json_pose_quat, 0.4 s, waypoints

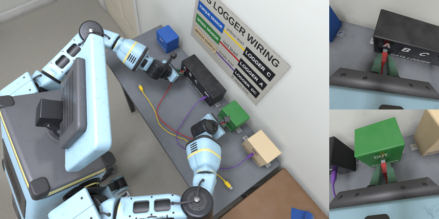R 708 -215 852, 71 0 -70, -2 -100 -1, 15. L 706 134 853, 70 1 -71, 1 -100 0, 15. Base. Camera 278 -370 1836, 22 34 -91, 83 -55 0
{"right": {"position": [0.708, -0.215, 0.852], "rotation": [0.003, -0.922, 0.011, -0.387], "gripper": 0.015}, "left": {"position": [0.706, 0.134, 0.853], "rotation": [0.003, -0.925, -0.004, -0.380], "gripper": 0.015}, "base": [0.000, 0.000, 0.000]}

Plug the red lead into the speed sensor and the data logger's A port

{"right": {"position": [0.721, -0.215, 0.853], "rotation": [0.003, -0.920, 0.011, -0.391], "gripper": 0.000}, "left": {"position": [0.719, 0.134, 0.854], "rotation": [0.003, -0.924, -0.004, -0.383], "gripper": 0.000}}
